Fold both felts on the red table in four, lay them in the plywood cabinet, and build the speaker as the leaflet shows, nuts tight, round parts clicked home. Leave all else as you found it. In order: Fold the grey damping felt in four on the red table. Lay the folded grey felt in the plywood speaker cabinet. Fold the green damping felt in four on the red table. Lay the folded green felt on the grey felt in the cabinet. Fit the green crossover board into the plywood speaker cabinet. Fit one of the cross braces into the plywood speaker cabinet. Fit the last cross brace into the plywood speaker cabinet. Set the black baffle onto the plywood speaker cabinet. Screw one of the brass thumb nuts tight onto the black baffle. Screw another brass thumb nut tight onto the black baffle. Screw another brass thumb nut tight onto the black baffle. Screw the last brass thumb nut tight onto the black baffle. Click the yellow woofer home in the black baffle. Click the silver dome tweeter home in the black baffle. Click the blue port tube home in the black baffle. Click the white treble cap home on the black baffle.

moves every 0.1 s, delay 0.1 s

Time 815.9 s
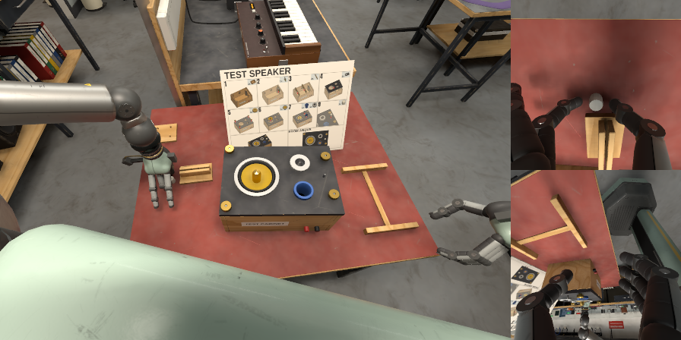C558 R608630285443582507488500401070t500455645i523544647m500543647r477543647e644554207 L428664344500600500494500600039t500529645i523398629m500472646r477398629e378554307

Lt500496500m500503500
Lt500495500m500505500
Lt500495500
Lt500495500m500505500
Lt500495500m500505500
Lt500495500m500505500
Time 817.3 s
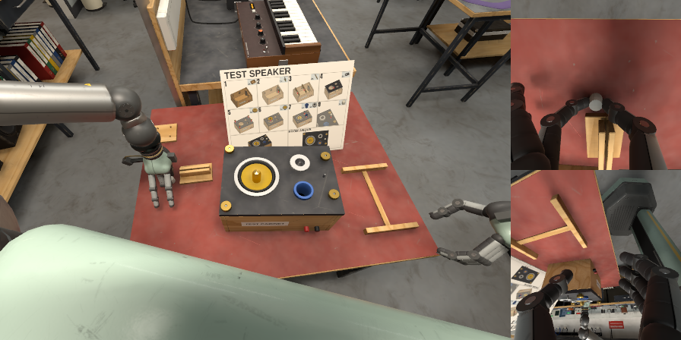C558 R608630285443582507488500401070t500455645i523544647m500543647r477543647e644554207 L428664344500600500494500600015t500517644i523401632m500484646r477401632e378553307

Li500506505r500506505
Li500507505r500507505
Li500507504r500507504
L499498499i500506504r500507504
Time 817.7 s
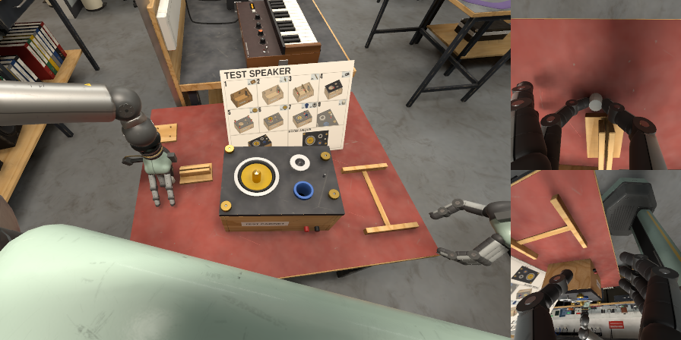C558 R608630285443582507488500401070t500455645i523544647m500543647r477543647e644554207 L428664344500600500494500600014t500517644i523408638m500484646r477408638e378553307

L499496499i500507504r500507504
L499493500i500506503r500507504
L499490500
L499489499i500503501r500504502
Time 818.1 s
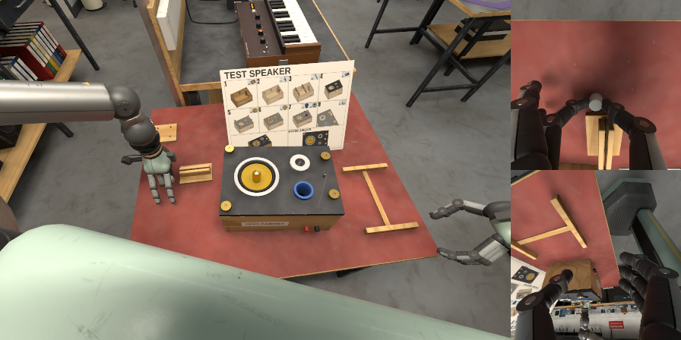C558 R608630285443582507488500401070t500455645i523544647m500543647r477543647e644554207 L428663344500600500494500600014t500517644i523417643m500484646r477417643e378553307

L499488499i500504502
L500489499
L500492499
L499495500
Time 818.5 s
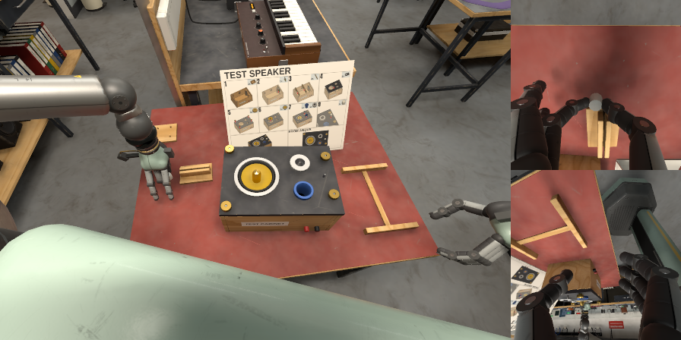C558 R608630285443582507488500401070t500455645i523544647m500543647r477543647e644554207 L428658344500600500494500600014t500517644i523421645m500484646r477420645e376552305

L499497500
Lr500502500
hold
hold
L501488498
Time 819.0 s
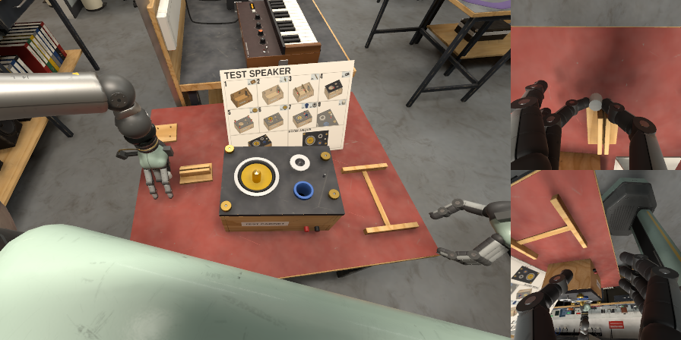C558 R608630285443582507488500401070t500455645i523544647m500543647r477543647e644554207 L428657344500600500494500600014t500517644i523422645m500484646r477422645e376551305

L502476497500499500500
L505463496500497500500
L508456494500497500500
L512456494500497500500e501482500
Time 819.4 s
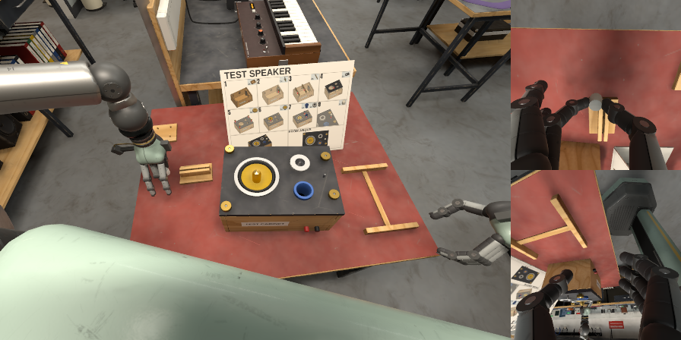C558 R608630285443582507488500401070t500455645i523544647m500543647r477543647e644554207 L429647343500600500492500600014t500517644i523422645m500484646r477422645e375549303

L515461494499497500500e507477506
L517469494499496500500e510474508
L520475493500494500500e513477510
L525478492500493500500e516480513
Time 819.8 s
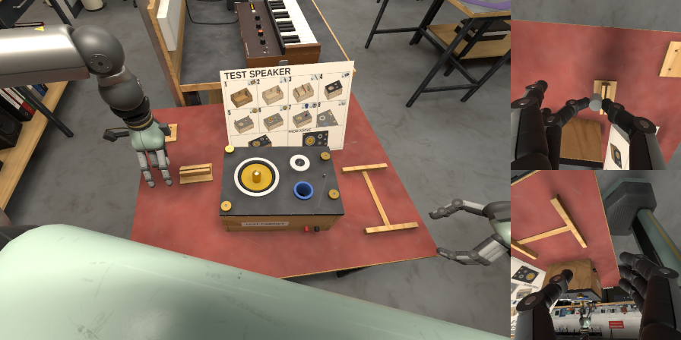C558 R608630285443582507488500401070t500455645i523544647m500543647r477543647e644554208 L436631341500600500487500599014t500517644i523422645m500484646r477422645e376540304

L532479491500493500500e522476517
L537482491500493500500e527476520
L541483490500493500500e532474521
L544484490500493500500e537472521
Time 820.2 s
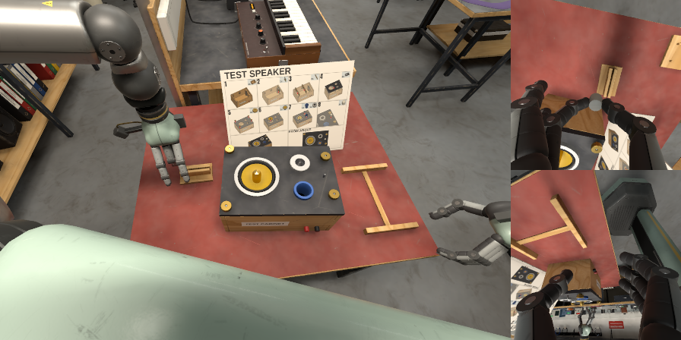C558 R608630285443582507488500401070t500455645i523544647m500543647r477543647e644554207 L449622337499600500477499597014t500517644i523422645m500484646r477422645e385530311

L546486491500492500500e540477521
L547489491499492499500e541484520
L547491492499493499500e542488519
L546493493500493499500e544491517
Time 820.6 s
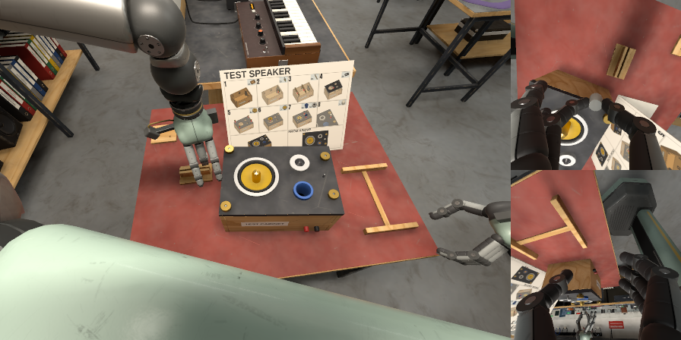C558 R608630285443582507488500401070t500455645i523544647m500543647r477543647e644554207 L470616333499600500466500594014t500517644i523422645m500484646r477422645e402520320

L546496493500492499500e544493515
L544498494500491499500
L543500495500491500500
L543501495501490499500
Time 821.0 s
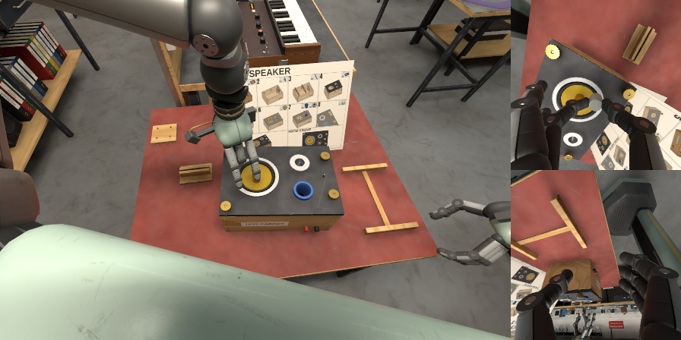C558 R608630285443582507488500401070t500455645i523544647m500543647r477543647e644554207 L490614331499600500454500589014t500517644i523422645m500484646r477422645e422516326

L544501495501490499500
L543500496500490499500
L544501496500490499500e545502502
L543502497500490500500
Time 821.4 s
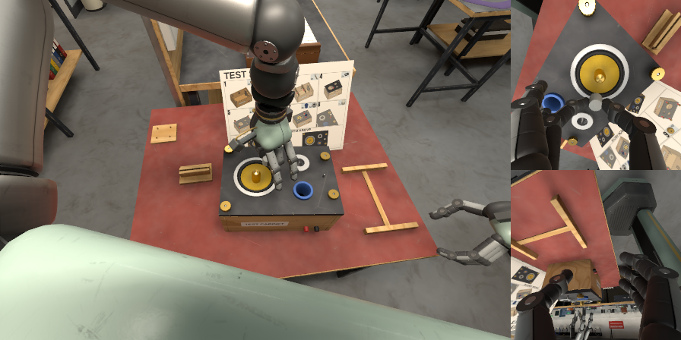C558 R607630285443582507488500401070t500455645i523544647m500543647r477543647e643554207 L510614329500600500441500581014t500517644i523422645m500484646r477422645e441517330

L544502497500490500500
L542502497501491499500
L540504497501491499500
L539508498500490499500
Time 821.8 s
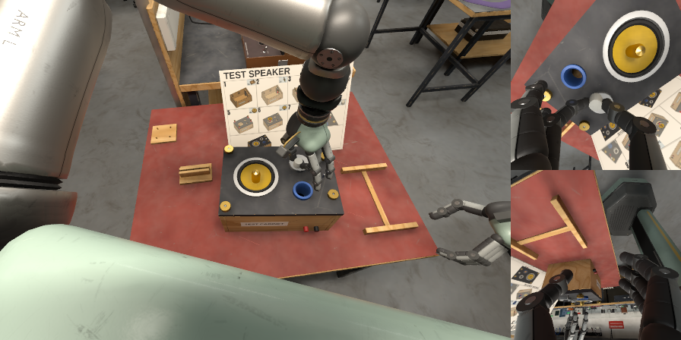C558 R607630285443582507488500401070t500455645i523544647m500543647r477543647e643554207 L529615328499600500430500571014t500517644i523422645m500484646r477422645e460519329

L536511499500491499500
L528514498501493500500
L518513499501496500500
L509508499500498499500e511504496
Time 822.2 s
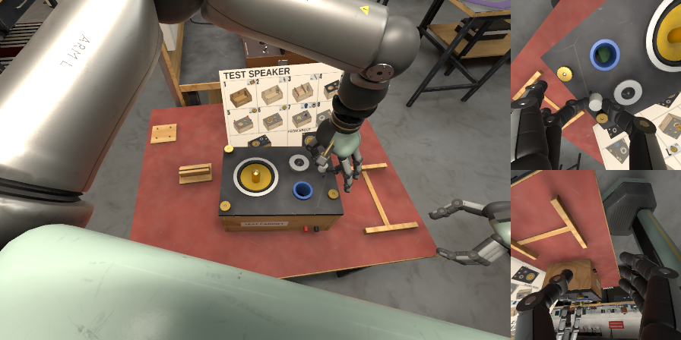C558 R607630285443582507488500401070t500455645i523544647m500543647r477543647e643554207 L545620327499600499421500561014t500517644i523422645m500484646r477422645e475525326

Le504500498
hold
hold
L498500498
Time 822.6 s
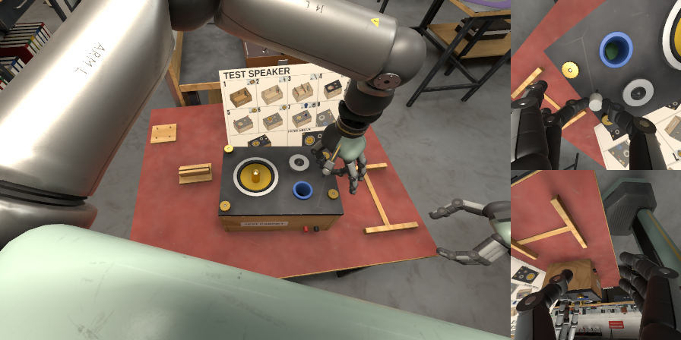C558 R607630285443582507488500401070t500455645i523544647m500543647r477543647e643554207 L548622327500600499420500560014t500517644i523422645m500484646r477422645e478526325

L497501497
L497502497
L497503498
hold
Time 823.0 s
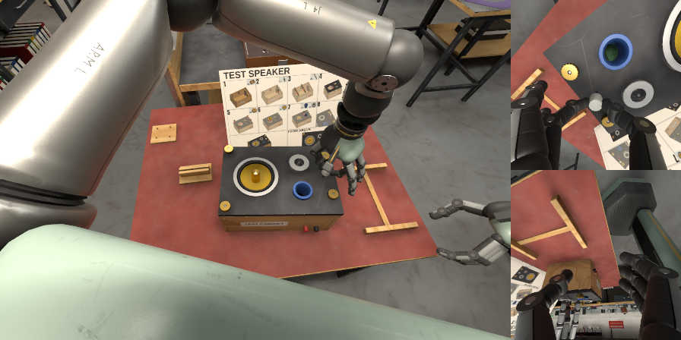C558 R607630285443582507488500401070t500455645i523544647m500543647r477543647e643554207 L547623326500600499420500560014t500517644i523422645m500484646r477422645e477526326

hold
hold
L498500499
L498501499
L498501500
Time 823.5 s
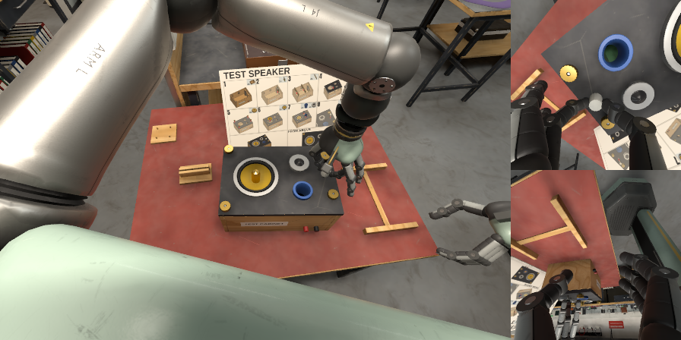C558 R607630285443582507488500401070t500455645i523544647m500543647r477543647e643554207 L547624326500600499420500560014t500517644i523422645m500484646r477422645e477527326

L498501500
hold
hold
hold
L499501499
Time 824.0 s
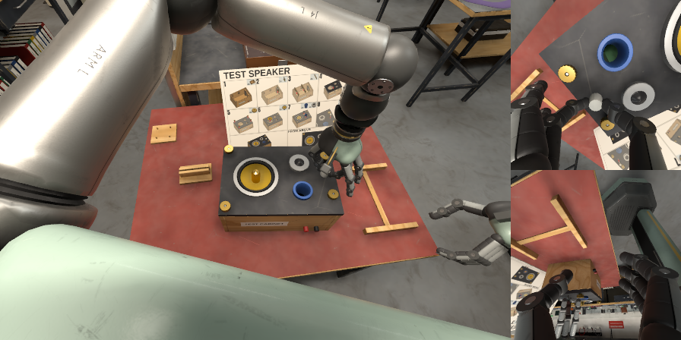C558 R607630285443582507488500401070t500455645i523544647m500543647r477543647e643554207 L547625326500600499420500560014t500517644i523422645m500484646r477422645e477527326

L499502499
L499502499
L498501499
L498501499
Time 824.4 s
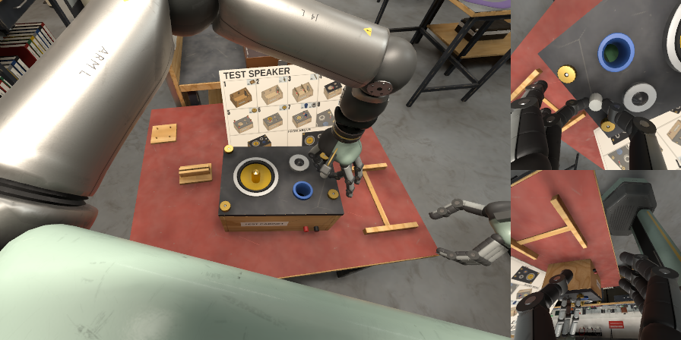C558 R607630285443582507488500401070t500455645i523544647m500543647r477543647e643554207 L547626326500600499420500560014t500517644i523422645m500484646r477422645e477528326

hold
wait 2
L499500499
L499502499
L499503499
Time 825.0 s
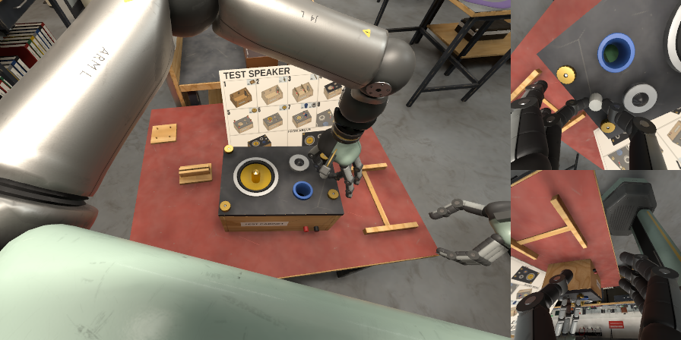C558 R607630285443582507488500401070t500455645i523544647m500543647r477543647e643554207 L547626326500600499420500560014t500517644i523422645m500484646r477422645e477528326

L498503499
L498502499
hold
hold
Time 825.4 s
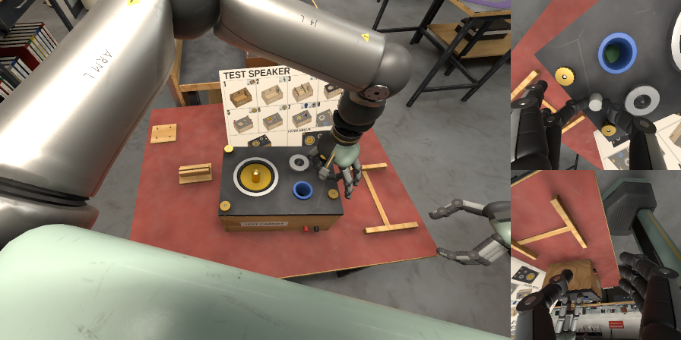C558 R607630285443582507488500401070t500455645i523544647m500543647r477543647e643554207 L547628326500600499420500560014t500517644i523422645m500484646r477422645e477529326

L499500499t500472485m500542473r500499500
L499502499t500463476i500499499m500552457
Lt500462474m500552454
Li500500499m500552454
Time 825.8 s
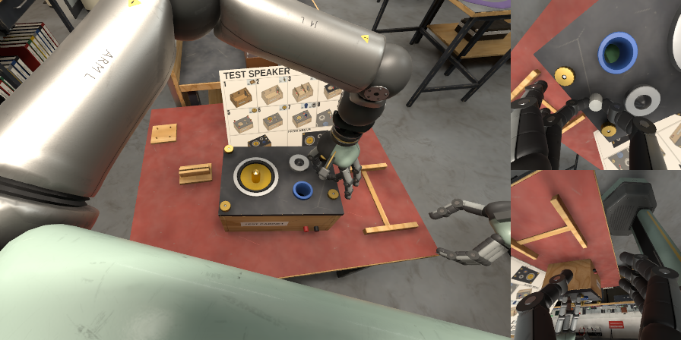C558 R607630285443582507488500401070t500455645i523544647m500543647r477543647e643554207 L547628326500600499420500560013t500516644i523422645m500485645r477421644e478529327

Lm500553454r500501501
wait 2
L499503499
L499504499
hold
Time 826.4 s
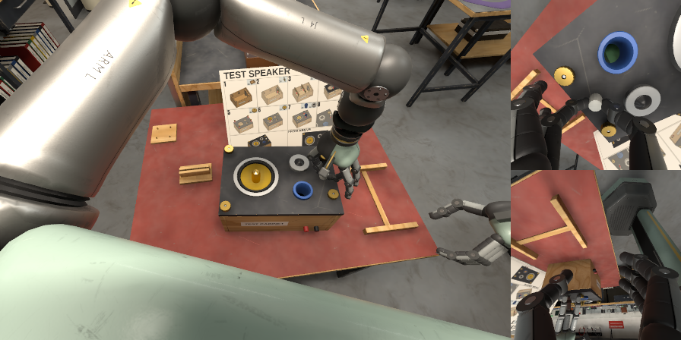C558 R607630285443582507488500401070t500455645i523544647m500543647r477543647e643554207 L547628327500600500420500560013t500515643i523422644m500485645r477422645e478530327

hold
L499505499
L499506498
L499506498
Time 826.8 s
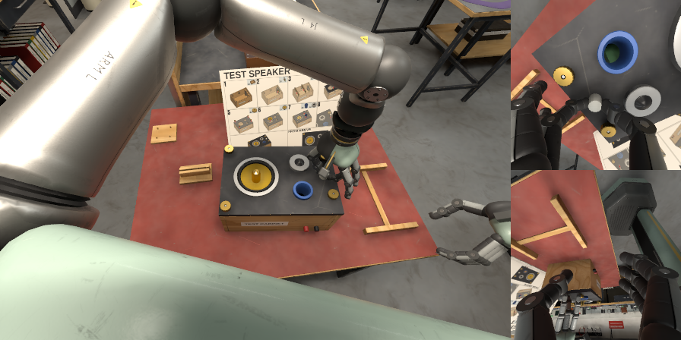C558 R607630285443582507488500401070t500455645i523544647m500543647r477543647e643554208 L547629327500600500420500560013t500515643i523422644m500484645r477422645e478530327

hold
hold
L499502498
L499499498
hold
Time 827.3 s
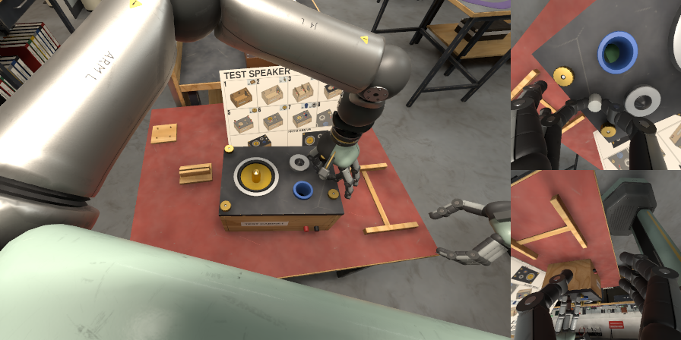C558 R607630285443582507488500401070t500455645i523544647m500543647r477543647e643554208 L547628327500600500420500560013t500515643i523422644m500484645r477422645e478530327

hold
hold
L499499498t500464476i500500501
L499498499
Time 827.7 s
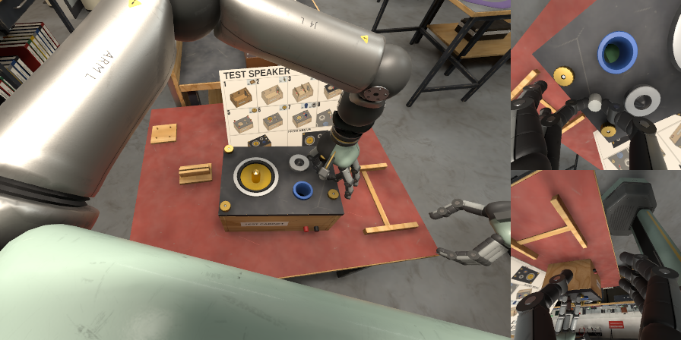C558 R607630285443582507488500401070t500455645i523544647m500543647r477543647e643554207 L547628327500600500420500560013t500515643i523422644m500484646r477422645e478530327

L499498499
Lm500554452
hold
hold
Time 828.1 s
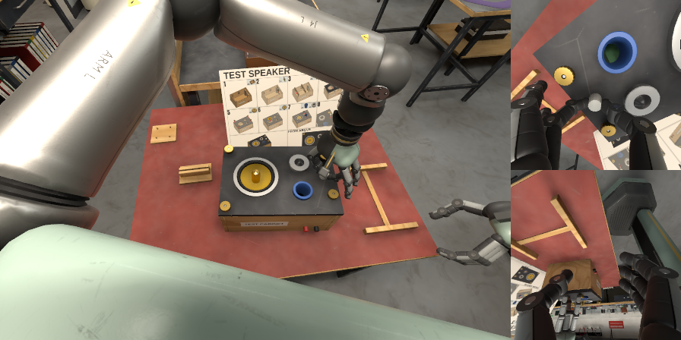C558 R607630285443582507488500401070t500455645i523544647m500543647r477543647e643554207 L547628326500600499420500560013t500515643i523422645m500484646r477422645e478529326

L499500499
L499501498
L499501498
hold
hold
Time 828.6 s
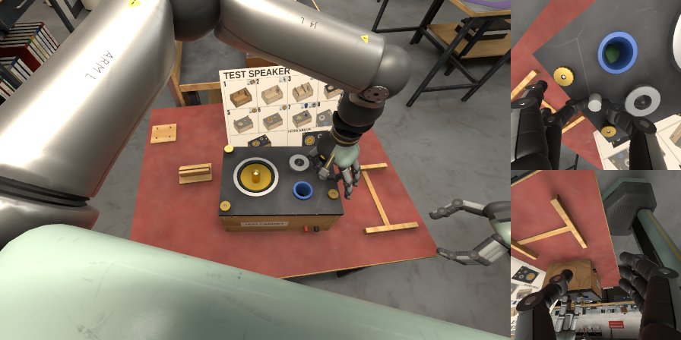C558 R607630285443582507488500401070t500455645i523544647m500543647r477543647e643554207 L547628326500600500420500560013t500515643i523422645m500484646r477422645e478530327

Lt500480491m500534482
Lt500499500m500501500
Lt500501500m500500501
Lm500500499
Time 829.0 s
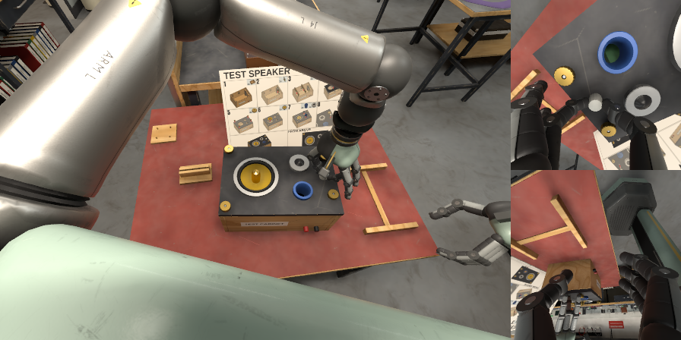C558 R607630285443582507488500401070t500455645i523544647m500543647r477543647e643554207 L547628326500600500420500560016t500517644i523422645m500483646r477422645e478530327

Lt500500499m500500499
Lm500500499
Lt500503500i500498499m500495500r500498499
Lt500507500i500487493m500492500r500487493
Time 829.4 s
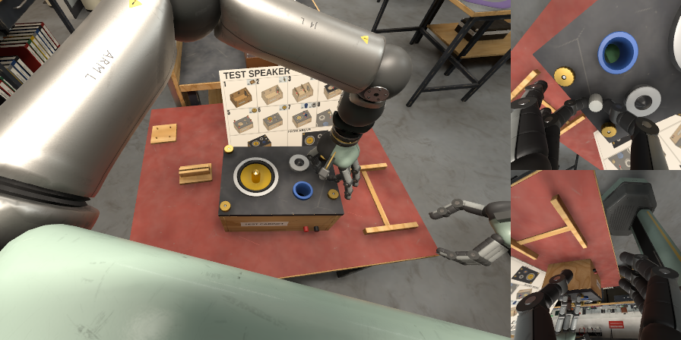C558 R607630285443582507488500401070t500455645i523544647m500543647r477543647e643554207 L547628326500600499420500560019t500519643i523422645m500482646r477422645e478530327

Lt500509501i500486492m500494500r500483490
Lt500506501i500486492r500483489
Lt500502501i500487491r500488492
Li500490492r500492493
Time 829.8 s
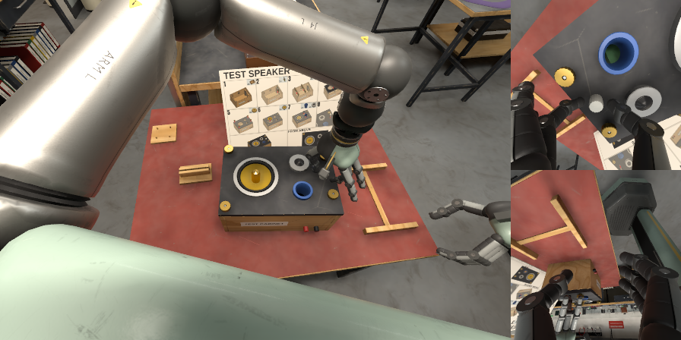C558 R607630285443582507488500401070t500455645i523544647m500543647r477543647e643554207 L547628326500600499420500560033t500526644i523406636m500475646r477405635e478530327

Lr500495496
Li500496497r500496496
L499498500r500496496
L499495500
L498492499r500496496
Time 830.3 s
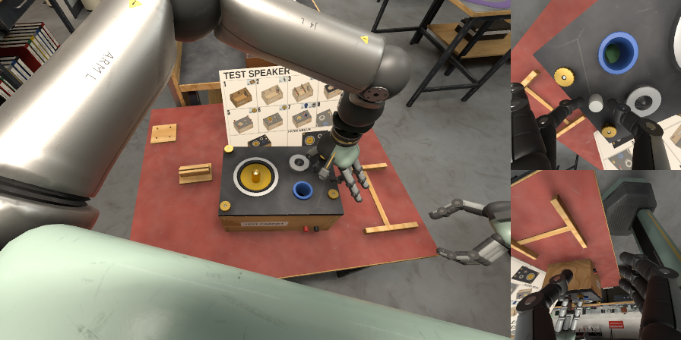C558 R607630285443582507488500401070t500455645i523544647m500543647r477543647e643554207 L547628326500600499420500560033t500526645i523399631m500475646r477400632e478530327

L498490499r500496496
L499489499
L499490499
L499493499
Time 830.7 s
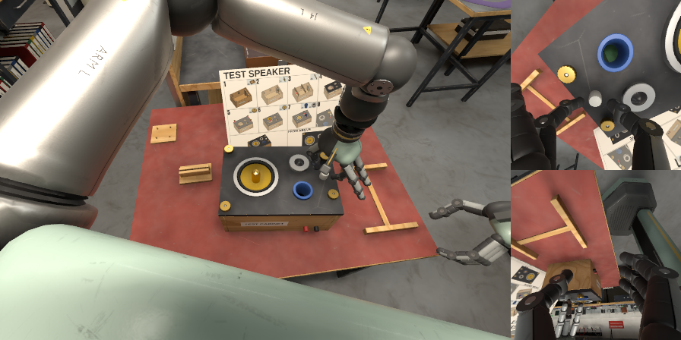C558 R607630285443582507488500401070t500455645i523544647m500543647r477543647e643554207 L547625326500600500420500560033t500526645i523398629m500475646r477401632e477528326

L499496499
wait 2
Lt500499500r500497497
Lt500496500m500504500
hold
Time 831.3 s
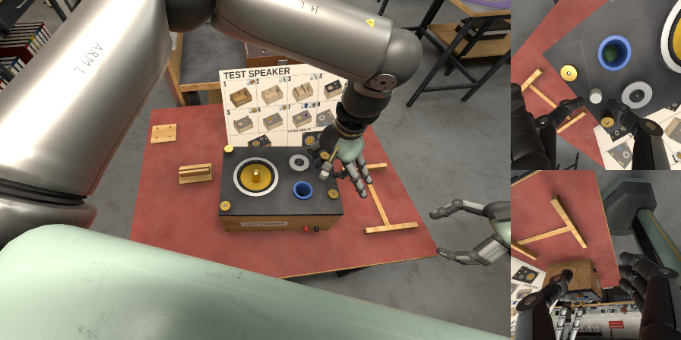C558 R607630285443582507488500401070t500455645i523544647m500543647r477543647e643554207 L547623326500600499420500560032t500525645i523398629m500475646r477401632e477527326

Lt500496500
Lt500496500m500504500
Lt500496501m500504501r500496496
Lt500496501
Lt500496500m500504500
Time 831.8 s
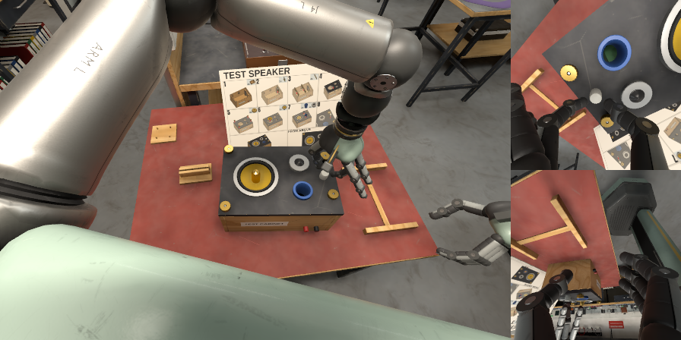C558 R607630285443582507488500401070t500455645i523544647m500543647r477543647e643554207 L547623326500600499420500560021t500520645i523398629m500481646r477402633e477527326

Lt500495500m500506500
Lt500494500
Lt500495500m500505500
Lt500495500m500506500
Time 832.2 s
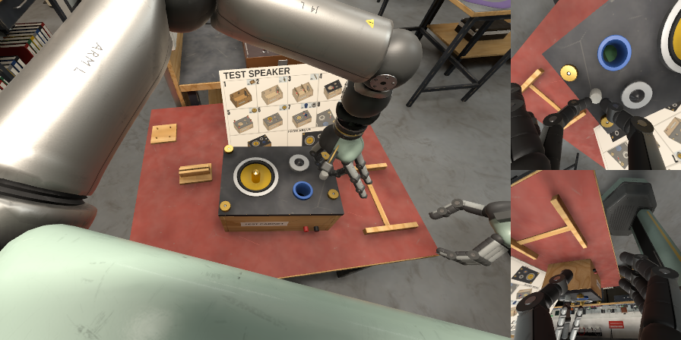C558 R607630285443582507488500401070t500455645i523544647m500543647r477543647e643554207 L547623326500600499420500560010t500514645i523398629m500487647r477402633e477527326

Lt500495500m500506500
Lt500495500m500506500
Lt500495500m500505500
Lt500489495i500502502m500516492r500497497
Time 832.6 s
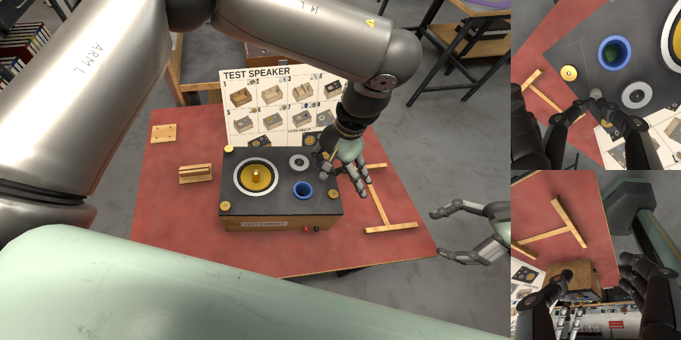C558 R607630285443582507488500401070t500455645i523544647m500543647r477543647e643554207 L547623326500600499420500560000t500509645i523398629m500493647r477402633e477527326

Lt500475486i500505505m500536475r500499499
Lt500479488i500506505m500531480r500506505
Lt500487493i500506505m500521488r500510507
Lt500494497i500506505m500511495r500510507
L498501500t500500499i500506505m500503498r500505503
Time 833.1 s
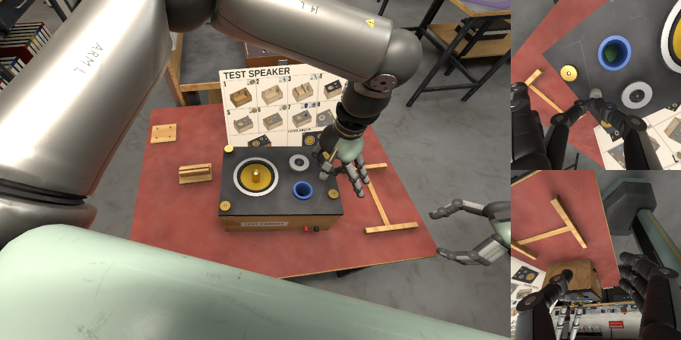C558 R607630285443582507488500401070t500455645i523544647m500543647r477543647e643554207 L547623326500600499420500560000t500506644i523403634m500495646r477409638e477527326

L498503500i500505504r500496498
L498503500i500501501m500503498r500492495
L498503499t500499499i500498498r500491494
Li500497497r500493495
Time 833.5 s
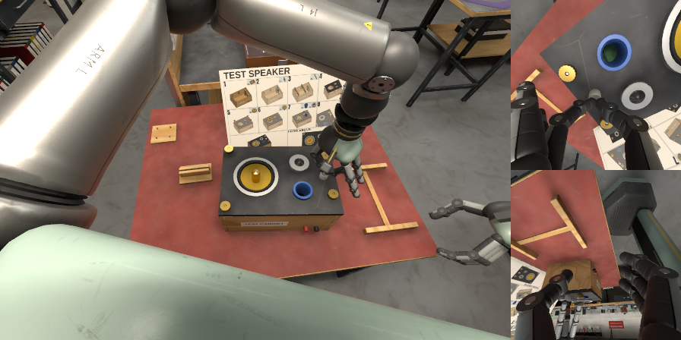C558 R607630285443582507488500401070t500455645i523544647m500543647r477543647e643554207 L546624327500600499420500560000t500508644i523409638m500494646r477412641e477527326

Lr500496497
Lt500498499i500502501r500497498
hold
hold
L498502499
